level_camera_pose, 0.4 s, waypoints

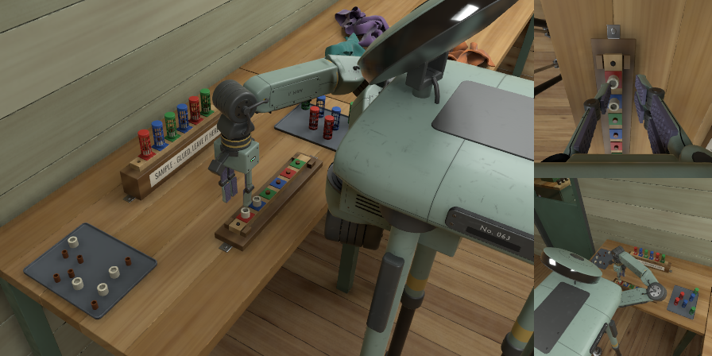R -55 788 902, 1 100 0, -84 1 55, 35. Base. Camera 882, 1 63 77, 100 -1 0
R486697475501600500416501555035 B500500500

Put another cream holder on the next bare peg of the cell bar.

R455697452500600500416500554035
